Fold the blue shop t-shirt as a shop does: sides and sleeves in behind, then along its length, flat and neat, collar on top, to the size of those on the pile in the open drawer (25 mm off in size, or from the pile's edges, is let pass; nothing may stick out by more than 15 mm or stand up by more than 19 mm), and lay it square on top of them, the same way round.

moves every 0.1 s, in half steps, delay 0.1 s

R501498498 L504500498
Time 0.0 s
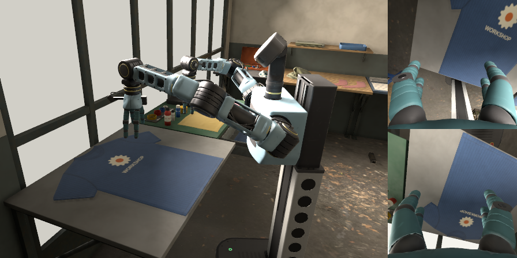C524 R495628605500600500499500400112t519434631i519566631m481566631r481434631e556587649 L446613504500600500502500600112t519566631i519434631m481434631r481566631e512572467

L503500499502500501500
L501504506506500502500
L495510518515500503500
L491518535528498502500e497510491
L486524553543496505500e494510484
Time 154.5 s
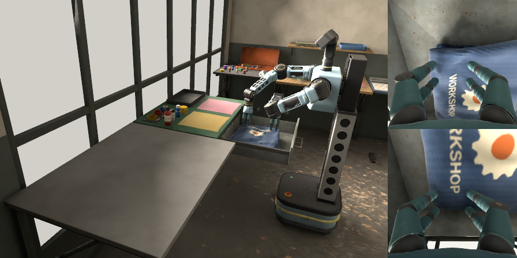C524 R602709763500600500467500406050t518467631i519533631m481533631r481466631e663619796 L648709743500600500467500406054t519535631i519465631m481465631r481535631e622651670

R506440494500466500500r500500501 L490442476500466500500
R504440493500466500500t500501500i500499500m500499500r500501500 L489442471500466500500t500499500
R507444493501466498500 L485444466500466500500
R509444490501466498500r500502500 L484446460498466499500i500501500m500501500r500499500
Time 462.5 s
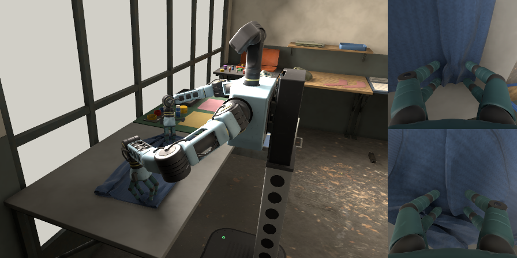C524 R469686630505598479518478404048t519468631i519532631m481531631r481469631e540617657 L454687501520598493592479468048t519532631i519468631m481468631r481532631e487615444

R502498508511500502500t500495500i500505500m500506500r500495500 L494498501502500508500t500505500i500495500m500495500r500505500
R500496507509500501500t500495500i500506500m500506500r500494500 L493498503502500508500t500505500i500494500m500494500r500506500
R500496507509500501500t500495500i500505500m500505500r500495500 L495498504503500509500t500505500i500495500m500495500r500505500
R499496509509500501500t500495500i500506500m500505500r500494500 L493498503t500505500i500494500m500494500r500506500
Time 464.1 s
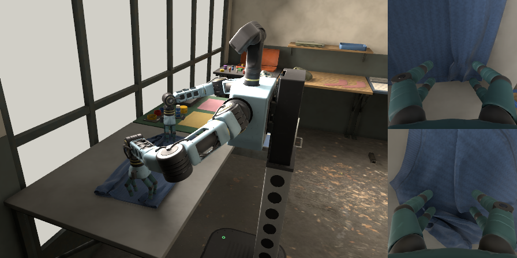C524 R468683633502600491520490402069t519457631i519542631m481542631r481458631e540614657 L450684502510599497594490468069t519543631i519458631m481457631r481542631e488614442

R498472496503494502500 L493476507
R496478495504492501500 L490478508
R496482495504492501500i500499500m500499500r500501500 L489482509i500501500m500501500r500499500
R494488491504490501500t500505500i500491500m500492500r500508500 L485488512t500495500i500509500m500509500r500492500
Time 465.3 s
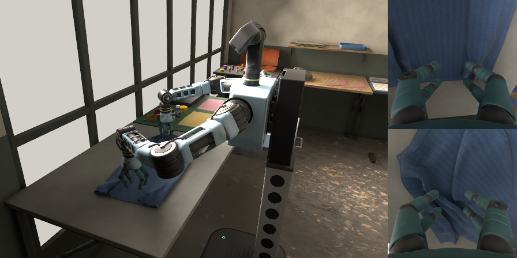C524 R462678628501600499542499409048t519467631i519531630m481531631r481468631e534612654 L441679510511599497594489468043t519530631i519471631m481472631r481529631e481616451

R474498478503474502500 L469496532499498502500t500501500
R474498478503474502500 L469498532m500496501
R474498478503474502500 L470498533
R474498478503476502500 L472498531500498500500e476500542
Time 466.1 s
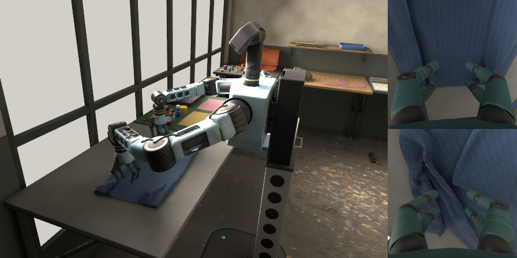C524 R454678622498600502564503424051t519466631i519533631m481533631r481467631e526612647 L431679520511599496595488470045t519531631i519469631m481469631r481531631e474618463

hold
hold
R503498499500498500500
hold
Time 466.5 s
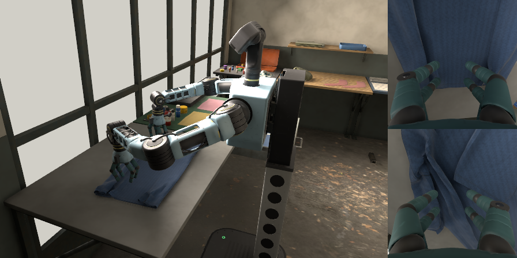C524 R453677621497600503567504426051t519466631i519533631m481533631r481467631e526612646 L430679521511599496595489470045t519531631i519469631m481469631r481531631e474618464

L502498501500498500500
hold
hold
B501501500
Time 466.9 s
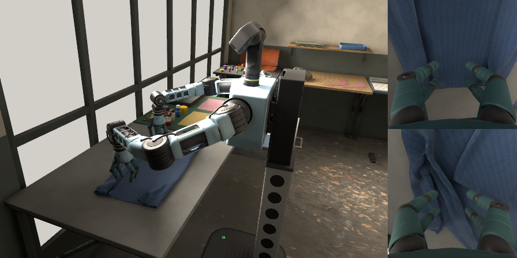C524 R453677621498600503567504426051t519466631i519533631m481533631r481467631e526612646 L430679521511599496595488471045t519531631i519469631m481469631r481531631e474618464

B507504500
R500500500 B519510500
B531516500
B539521500
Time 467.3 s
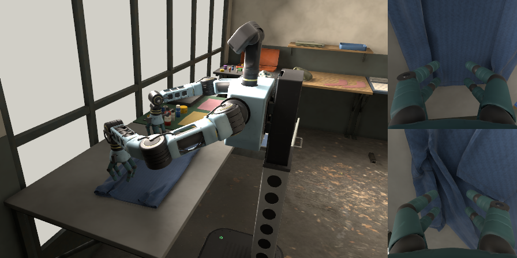C524 R446677620497600502567504426051t519466631i519533631m481533631r481467631e517612645 L423678520510599496595489471046t519531631i519469631m481469631r481531631e466618464

L495504497 B541522500
B537520500
B528515500
B515508500
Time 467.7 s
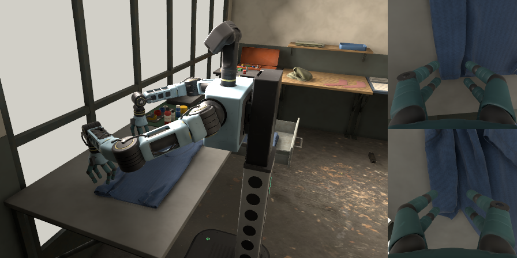C524 R426678617498600503567503426051t519466631i519533631m481533631r481467631e500612642 L404680517511599497595488471046t519531631i519469631m481469631r481531631e448618461

hold
hold
hold
hold
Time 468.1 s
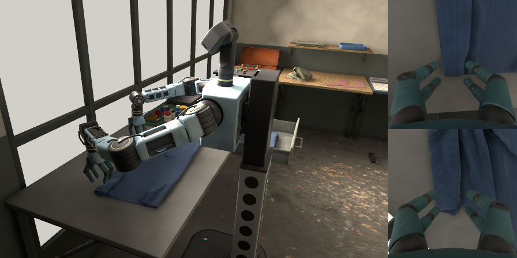C524 R427677617497600503567504426051t519466631i519533631m481533631r481467631e499612642 L404678517511599496595489471046t519531631i519469631m481469631r481531631e447618460

hold
R500500500
hold
hold
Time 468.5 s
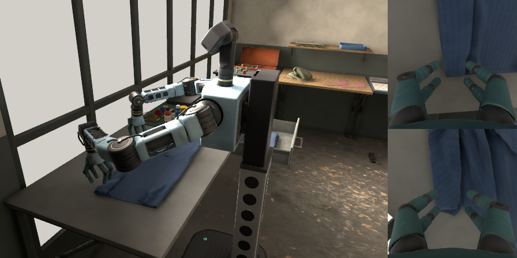C524 R426678617498600503567504426051t519466631i519533631m481533631r481467631e499612642 L403679517511599496595488471046t519531631i519469631m481469631r481531631e447618461

hold
hold
R502504501 L502504501
R503510499 L503508499
R503516499 L503512499
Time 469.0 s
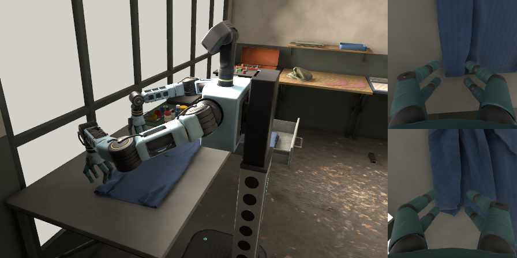C524 R426678617498600503567504426051t519466631i519533631m481533631r481467631e499612642 L403679517511599496595488471046t519531631i519469631m481469631r481531631e447618461

R503520499 L501516498
R500524500 L500520500
R500526500500498500500 L500524500
R500528500 L500524500
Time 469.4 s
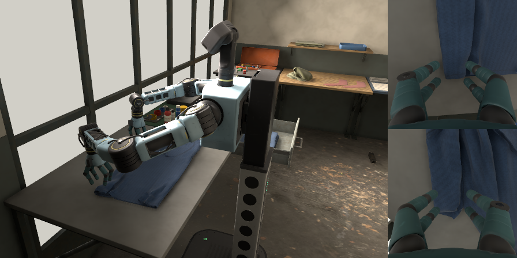C524 R426681617498600503567504426051t519466631i519533631m481533631r481467631e499613641 L403682517511599497595488471046t519531631i519469631m481469631r481531631e447619461

R503528499 L500524500
R502528501 L500522500
R502524501 L500522500
R502522501 L501520498
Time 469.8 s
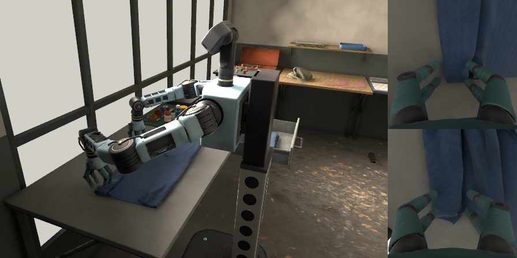C524 R426686617498600503568503426051t519466631i519533631m481533631r481467631e498615640 L403686517511599496595488471046t519531631i519469631m481469631r481531631e448620462

R502518501 L501516498
R503512499
L502504501
hold
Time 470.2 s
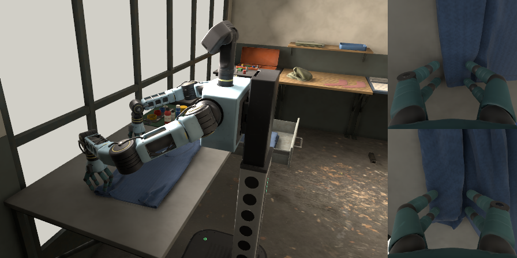C524 R426689617498600503568503426051t519466631i519533631m481533631r481467631e498616640 L403689517511599496595488471046t519531631i519469631m481469631r481531631e448621463

hold
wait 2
R499498502500498500500t500503500i500495500m500495500r500505500 L504498498t500497500i500504500m500505499r500496500
R498498503t500510499i500485498m500485498r500515498 L507496497t500491499i500513498m500514497r500487498
R497498505t500519496i500472492m500471492r500529492 Lt500483496i500525493m500526492r500475493
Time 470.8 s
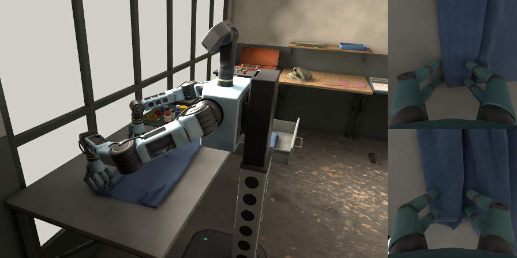C524 R426689617498600503568503427047t519468631i519531631m481531631r481469631e498616639 L403689517511599496595488471042t519529631i519471631m481472631r481529631e448621462

R497498505t500525492i500464486m500464485r500536485 L508498498t500479493i500531488m500531488r500469488
R498498506t500518494i500476490m500476490r500524490 L508498498t500486496i500520493m500520493r500480493
R498498506t500508498i500491497m500491497r500509497 L508498498t500494499i500507498m500507498r500493498
R497498505t500501501i500501502m500497500r500504500 L508498498t500501502i500497503m500501501r500498501
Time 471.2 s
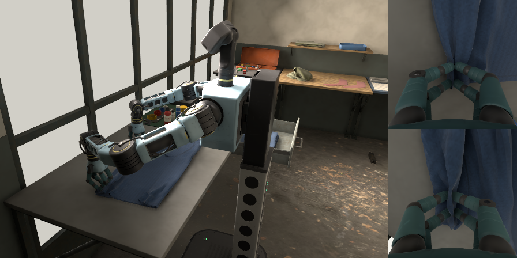C524 R425689618498600503568503427000t519488626i519504623m481508625r481492625e498616639 L404689517511599496595489471000t519511626i519496624m481492625r481509626e448621461

R497498505t500494504i500510506m500507504r500494504 L508498498t500507503i500488505m500492503r500507503
R497498505t500489504i500517507m500514505r500486505 L508498498t500511504i500483507m500486505r500513505
R498500506t500492503i500514505r500487504 L508498498t500508503i500486505m500488504r500511504
R498500506m500508502r500492502 L508498498i500491503
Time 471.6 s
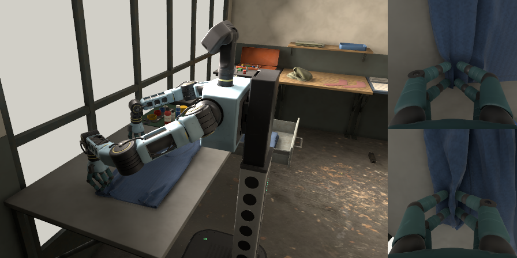C524 R424689619498600503568503427018t519481630i519515630m481516630r481484630e497616639 L405688516511599496595489471019t519519630i519484630m481484630r481516630e448621461

R498500506i500501501m500501501r500499501 L508498498i500499501m500499501r500501501
R497498505t500504499i500492498m500492498r500508498 L508498498t500496499i500507498m500507498r500493498
R497498505t500510497i500483495m500483495r500517495 L508498498t500492498i500514496m500514496r500487496
Rt500514495i500479491m500479491r500521491 Lt500489497i500517494m500517494r500484494
